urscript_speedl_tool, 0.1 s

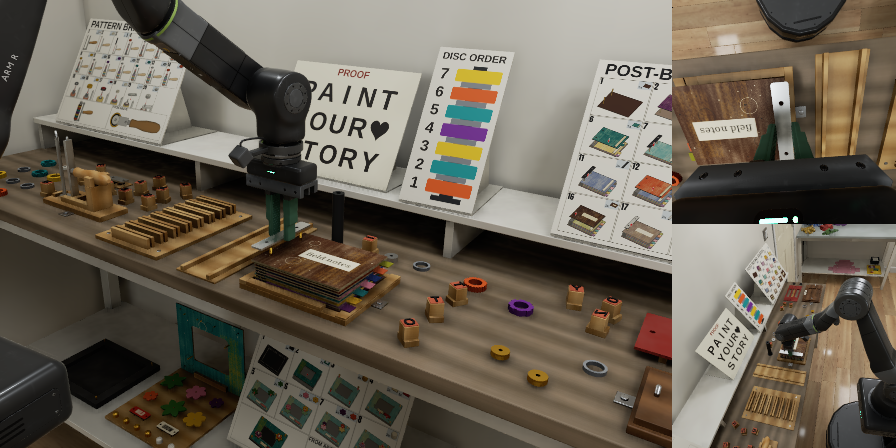R -81 383 931, 0 100 0, -83 0 56, 21. Base. Camera 462, 1 37 93, 100 -2 0

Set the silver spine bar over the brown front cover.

speedl(in_tool([0.003, -0.018, 0.028, 0.00, 0.00, 0.00]), a=5)
rq_move(255)
set_base([0.000, 0.000, 0.00])
